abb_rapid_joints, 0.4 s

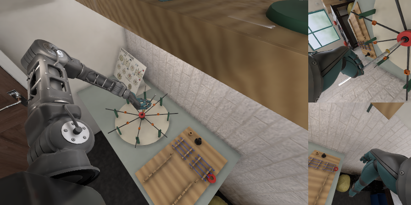R joints 111 36 -80 135 -98 99 -83, 361 -49 1300, 0 0 -100, 100 0 0, 96, tips 15 -12 123, 21 106 124, 4 106 125, -13 107 122. L joints 39 106 -94 97 22 51 -52, 358 547 1009, 94 -4 -34, 14 96 26, 3, tips 15 -38 125, 23 -56 125, 6 -55 126, -10 -43 56. Torso joints 481. Base. Camera 190 70 1640, 25 58 -78, 92 -40 0
T_ROB_R: MoveAbsJ [111.4,35.7,-80.0,134.8,-98.5,99.3,-82.7], vmax, fine, tool0;
T_ROB_R: g_MoveTo 96.0;
T_ROB_R: Set_thumb [15.0,-12.1,123.1];
T_ROB_R: Set_index [21.1,105.7,124.2];
T_ROB_R: Set_middle [4.0,106.3,125.3];
T_ROB_R: Set_ring [-12.5,106.7,121.6];
T_ROB_L: MoveAbsJ [38.9,106.0,-94.5,97.5,22.4,50.9,-51.5], vmax, fine, tool0;
T_ROB_L: g_MoveTo 3.1;
T_ROB_L: Set_thumb [15.3,-37.8,124.8];
T_ROB_L: Set_index [23.1,-56.4,125.1];
T_ROB_L: Set_middle [6.2,-55.5,126.1];
T_ROB_L: Set_ring [-9.9,-43.0,55.9];
Set_torso [480.8];
Set_base [0.0,0.0,0.0];

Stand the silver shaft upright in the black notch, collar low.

T_ROB_L: MoveAbsJ [38.9,105.3,-94.9,96.9,22.8,50.9,-52.1], vmax, fine, tool0;
T_ROB_L: g_MoveTo 0.0;
T_ROB_L: Set_thumb [16.3,-49.6,120.8];
T_ROB_L: Set_index [22.0,-49.8,122.6];
T_ROB_L: Set_middle [5.5,-49.5,122.7];
